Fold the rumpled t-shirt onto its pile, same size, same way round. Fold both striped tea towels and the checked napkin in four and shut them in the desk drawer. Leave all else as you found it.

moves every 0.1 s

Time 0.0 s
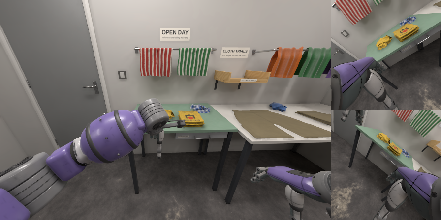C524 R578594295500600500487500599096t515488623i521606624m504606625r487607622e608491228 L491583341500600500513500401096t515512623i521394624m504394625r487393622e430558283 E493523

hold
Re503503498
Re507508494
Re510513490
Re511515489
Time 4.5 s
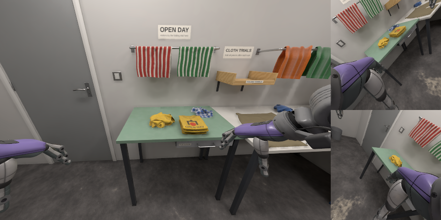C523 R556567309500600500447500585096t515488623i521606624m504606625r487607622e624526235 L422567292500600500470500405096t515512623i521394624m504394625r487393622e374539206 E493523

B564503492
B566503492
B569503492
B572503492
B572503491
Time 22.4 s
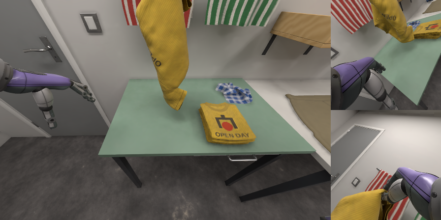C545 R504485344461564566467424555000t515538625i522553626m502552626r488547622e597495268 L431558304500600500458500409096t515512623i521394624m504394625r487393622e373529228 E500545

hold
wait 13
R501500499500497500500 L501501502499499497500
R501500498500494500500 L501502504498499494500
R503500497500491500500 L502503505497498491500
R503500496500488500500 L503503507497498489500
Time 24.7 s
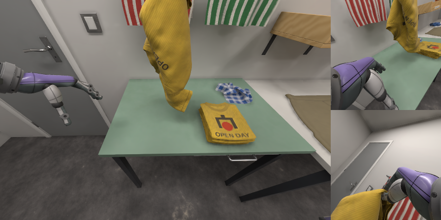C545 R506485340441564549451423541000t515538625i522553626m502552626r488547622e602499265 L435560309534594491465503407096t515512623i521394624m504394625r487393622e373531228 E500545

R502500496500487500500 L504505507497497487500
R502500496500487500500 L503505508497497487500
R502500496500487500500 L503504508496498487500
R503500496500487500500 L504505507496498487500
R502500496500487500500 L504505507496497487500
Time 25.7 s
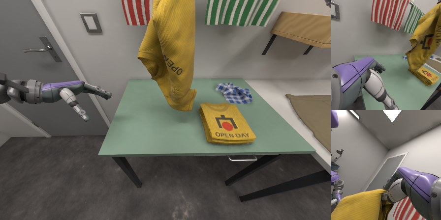C545 R508485335425564517438423514000t515538625i522552626m502552626r488547622e597515277 L441564317574565484476504403096t515512623i521394624m504394625r487393622e374536231 E500545

R502500496500487500500 L504505507496497487500
R502500497500487500500 L504506507496498487500
R501500497500487500500 L505506507496498487500
R501500496500487500500 L505505507497497487500
R502500496500488500500 L504505507497497487500
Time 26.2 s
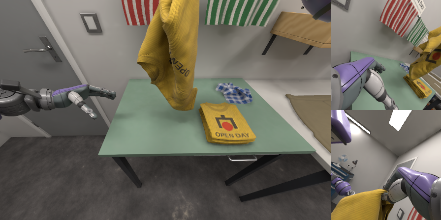C545 R509485332423564499436423499000t515538625i522552626m502552625r488547622e590517283 L444566321588544484481503402096t515512623i521394624m504394625r487393622e375542233 E500545

R502500496500487500500 L505506507496497487500
R501501496499488499500e487490505 L505506507496498488500
R501501496500490499500e492485501 L504505505497498490500
R502499497500493500500e496486498 L502503503498498492500
R501499498 L502501502
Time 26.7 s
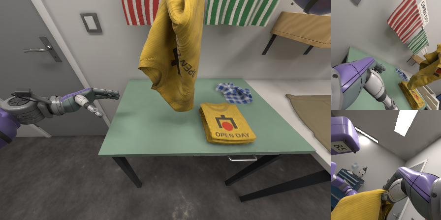C545 R510485330425564486437423488000t515538625i522552626m503552625r488547622e584512285 L446568323595526485485500401096t515512623i521394624m504394625r487393622e377549235 E500545

L501501501499500499500
hold
hold
hold
hold
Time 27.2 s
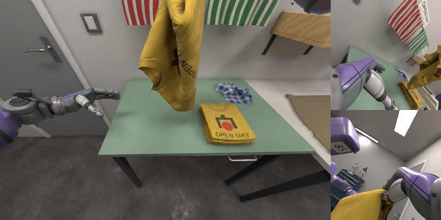C545 R510485330425564485437423488000t515538625i522552626m503552625r488547622e584511285 L446568324595526485485500401096t515512623i521394624m504394625r487393622e377550236 E500545

hold
hold
hold
hold
hold
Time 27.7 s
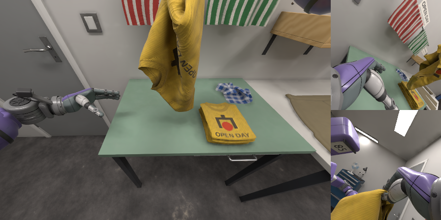C545 R510485330425564486437423488000t515538625i522552626m503552625r488547622e584511285 L446568324595526485485500401096t515512623i521394624m504394625r487393622e377550236 E500545

hold
hold
hold
hold
hold
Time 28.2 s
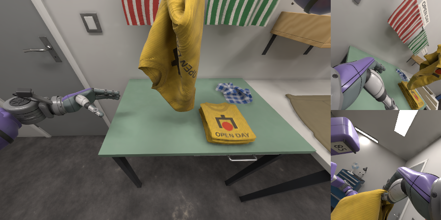C545 R510485330425564486437423488000t515538625i522552626m503552625r488547622e584511285 L446568324595526485485500401096t515512623i521394624m504394625r487393622e377550236 E500545

hold
hold
hold
hold
hold
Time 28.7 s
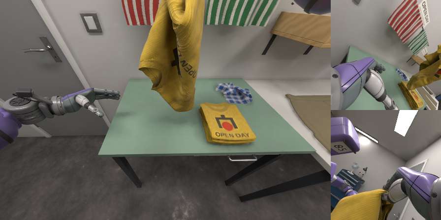C545 R510485330425564486437423488000t515538625i522552626m503552625r488547622e584511285 L446568324595526485485500401096t515512623i521394624m504394625r487393622e377550236 E500545

hold
hold
hold
hold
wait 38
L507500500500499498500t500498501i500502501m500503500r500503500e502508500
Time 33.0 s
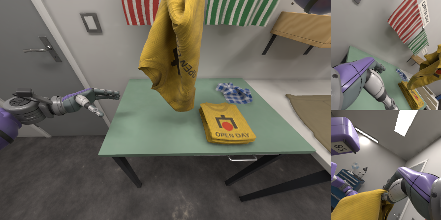C545 R510485330425564486437423488000t515538625i522552626m503552625r488547622e584511285 L446568324595526485485500401096t515512623i521394624m504394625r487393622e377550236 E500545

L515501501500498495500t500492501i500508501m500508500r500508500e505516500
L524502502500497493500t500497501i500503501m500501500r500506500e508523501
L530501503499496491500t500483503i500509502m500506500r500507500e511528502
L533501503499495490500t500496500i500504500r500503500e514532503
L534501503499495490500i500504500r500503500e516533502
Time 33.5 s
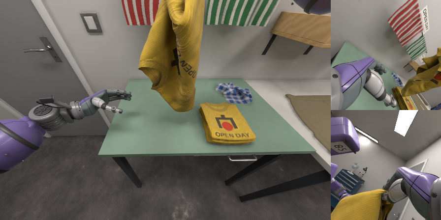C545 R510486330425564486437423488000t515538625i522552626m503552625r488547622e584511285 L459568325599513491490501400081t515499626i521404627m504401625r488402622e381562236 E500545

L534501503500495490500t500504499i500498499m500501500
L534501502500495490500t500488501i500506501m500506500
L534501502499495491500t500501500i500500499m500501500
L534501503499495491500t500494500i500502500m500502500
L534500503500496493500t500507499i500497499m500498500
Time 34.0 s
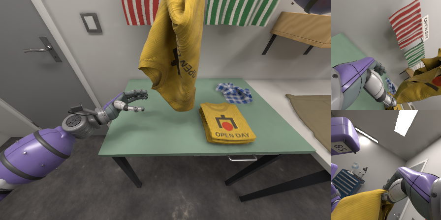C545 R510485330425564486437423488000t515538625i522552626m503552625r488547622e584511285 L477568327600496499499500400077t515498625i521406626m504405625r488403622e390575239 E500545

L535500502500497495500
L534499502
L534499502i500499500
L533498502
L532498501
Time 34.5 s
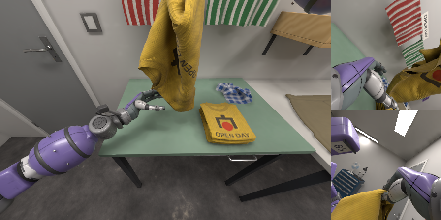C545 R510485330425564486437423488000t515538625i522552626m503552625r488547622e584511285 L497567328600491502502501400083t515502625i521404625m504404625r488403622e396577250 E500545

L527499501
L519499501
L510500500
hold
L500500500
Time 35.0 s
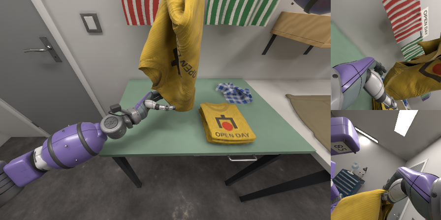C545 R510485330425564486437423488000t515538625i522552626m503552625r488547622e584511285 L504567328600491502502500400083t515502625i521404625m504404625r488403622e399574257 E500545

hold
Lt500499500i500502500m500503500r500503500
Lt500497500i500505500m500505500r500505500
Lm500505500r500505500
Lt500497500i500504500m500505500r500505500
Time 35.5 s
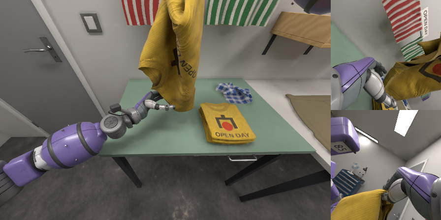C545 R510485330425564486437423488000t515538625i522552626m503552625r488547622e584511285 L504567328600491502502500400076t515500625i521408625m504408625r488408622e399574257 E500545

Lt500497500i500504500m500505500r500505500
Li500505500m500505500r500505500
Lt500497500i500504500m500505500r500505500
Li500505500m500505500r500505500
Lt500498500i500505500m500505500r500505500
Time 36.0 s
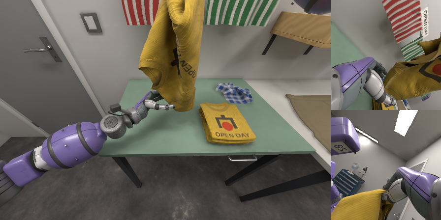C545 R510485330425564486437423488000t515538625i522552626m503552625r488547622e584511285 L504567328600491502502500400065t515495625i521415625m504416625r488416622e399574257 E500545

Lt500497500i500505500m500505500r500505500
Li500505500m500505500r500505500
Lt500497500i500505500m500505500r500505500
Lt500497500i500505500m500505500r500505500
Li500505500m500505500r500505500
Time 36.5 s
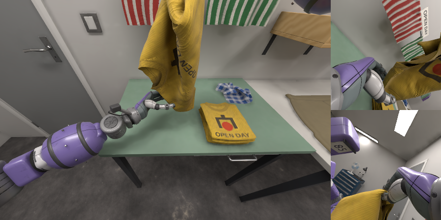C545 R510485330425564486437423488000t515538625i522552626m503552625r488547622e584511285 L504567328600491502502500400053t515492625i521423625m504424625r488424622e399574257 E500545

Lt500497500i500505500m500505500r500505500
Lt500496500i500505500m500505500r500505500
Li500505500m500505500r500505500
Lt500495500i500505500m500505500r500505500
Lt500495500i500505500m500505500r500505500
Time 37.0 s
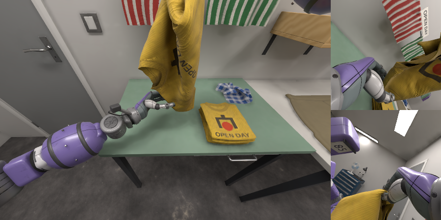C545 R510485330425564486437423488000t515538625i522552626m503552625r488547622e584511285 L504567328600491502502500400040t515486625i521431626m504432625r488431622e399574257 E500545

Lt500494500i500505500m500505500r500505500
Lt500493500i500506500m500505500r500505500
Lt499493500i500506500m500505500r500505500
Lt499493500i500506500m500505500r500505500
Lt500493500i500506500m500505500r500505500
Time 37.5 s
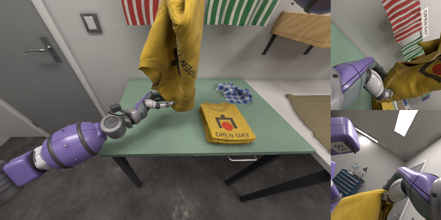C545 R510485330425564486437423488000t515538625i522552626m503552625r488547622e584511285 L504567328600491502502500400022t515477625i521439626m504439625r488439622e399574257 E500545

Lt500493500i500506500m500505500r500505500
Lt500493500i500506500m500505500r500505500
Lt500493500i500506500m500505500r500505500
Lt500493500i500506500m500505500r500505500
Lt500493500i500507499m500505500r500505500
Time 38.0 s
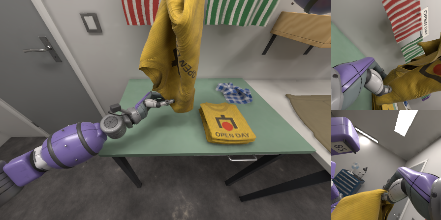C545 R510485330425564486437423488000t515538625i522552626m503552625r488547622e584511285 L504567328600491502502500400004t515466625i521448626m504447626r488447622e399574257 E500545

Lt500493499i500507498m500505499r500505500
Lt500493499m500506499r500505500
Lt500492499m500504500r500504500
Lt500491497i499505498m500501499
Lt502477491i498513494m500506496
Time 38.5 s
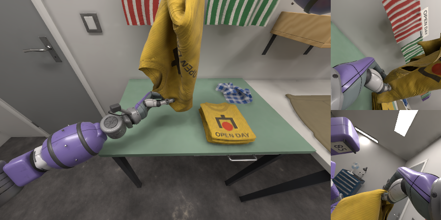C545 R510485330425564486437423488000t515538625i522552626m503552625r488547622e584511285 L504567328600491502502500400000t515463625i521450626m504450626r488453622e399574257 E500545

Lt504465483i497521490m501510494
Lt505462481i498523489m501511494
hold
hold
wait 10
R502500500500501500500 L497497500500502502500
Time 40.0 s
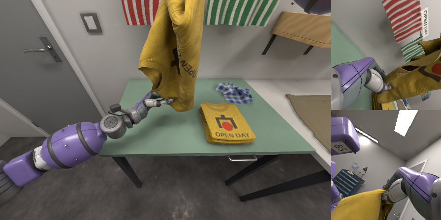C545 R510485330425564486437423488000t515538625i522552626m503552625r488547622e584511285 L504567328600491502502500400000t516462625i521451625m507450626r488453622e399574257 E500545

R503500500500503499500 L494494500501503505500
R505501500500505498500 L491491501503504508500
R507502499500507498500 L489488500503506510500
R508502499500508498500 L488486500503507511500
R508502498500508498500 L488485501504506512500
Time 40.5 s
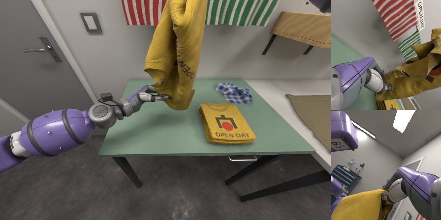C545 R513486330425566493434425494000t515538625i522552626m503552625r488547622e590511281 L499562328600506493493504400000t516462625i521451625m507450626r488453622e392560261 E500545

R507503499501508498500 L488484501504506512500
R507504499501508498500 L488483501503507511500
R507504499500507498500e513505490 L488484501503507511500
R506504499500507499500e512507492 L489483501504506512500e495466503
R506504499500508498500e512505491 L489482501504506512500e496467502
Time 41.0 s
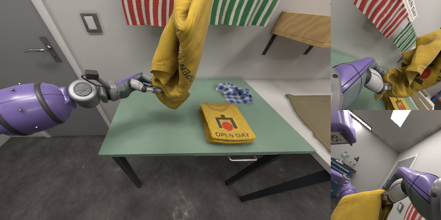C545 R516488330427569503431427503000t515538625i522552626m503551625r488547622e597513276 L493555328595525484482508402000t516462625i522451625m507450626r488453622e387541263 E500545

R506504498500508498500e512502489 L489481501504506512500e497471500
R506505498500508498500 L489480500504505511500e498474500
R505506499500507498500 L490480500505503510500
R505506499500507499500 L490479500508500510500
R505505499500507499500 L491478499510498509500
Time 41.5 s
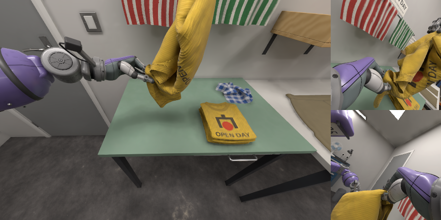C545 R519491329431571514430430513000t515538625i522552626m503551625r488547622e603514270 L487544328586547482473513405000t516462625i522451625m507450626r488453622e385527261 E500545

R505506499499507499500 L491478498510497509500
R505508499499507499500 L490477499510497509500
R505508499499507499500 L491476499510497509500
R505508499500508499500 L491476499510497508500
R504509499500507499500 L491475498510497508500e498482490
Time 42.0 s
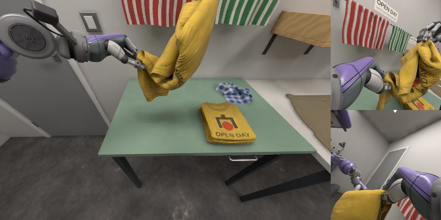C545 R522495329435572522432431523000t515538625i522552626m503551625r488547622e608514264 L482533328578562496475526407000t516462625i522451625m507450626r488453622e383517256 E500545

R504510498499507499500 L491475498510497509500
R504510499499507498500 L492474499510497509500
R504511500499507498500 L492474499510497509500e499494495
R504511500500507498500 L492472499510497508500e498499496
R504511499500508499500 L492472499510497508500e500499499
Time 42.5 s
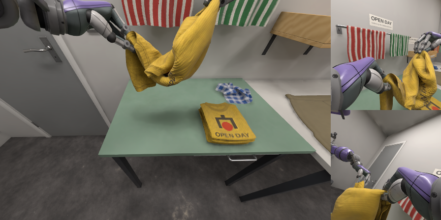C545 R524501329440574529433433533000t515538625i522552626m503551625r488547622e612515259 L477520328567573513475539411000t516462625i522451625m507450626r488453622e383512253 E500545

R503512499499508499500 L492471499510497509500e501497500
R503512499499507499500 L492470499510496509500e501496500
R503513499500507499500e506497488 L492470499510496508500e502497502
R503512499500507499500 L493470499510497508500e503495503
R503513499499507498500 L493469499510497509500e504495505
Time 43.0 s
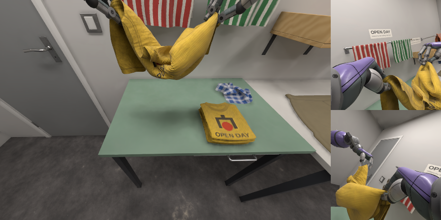C545 R526508329445575537437434542000t515538625i522552626m503551625r488547622e616514253 L472505328554578531474551418000t516462625i522451625m507450626r488453622e383510253 E500545

R503514499499507499500 L493469499510497508500e506492505
R502511499500505499500 L495475500508498506500e504493503
R501508499500504499500 L497481499506498505500e504495504
L498491500
L499497500501500501500
